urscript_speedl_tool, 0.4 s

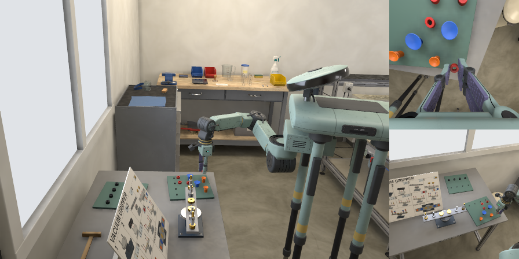R 78 801 1511, -1 100 0, -23 0 97, 17. Base. Camera 860, 1 36 93, 100 -4 0

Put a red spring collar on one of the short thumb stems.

speedl(in_tool([0.067, -0.172, -0.157, 0.00, 0.00, 0.00]), a=5)
rq_move(255)
set_base([0.000, 0.000, 0.000])
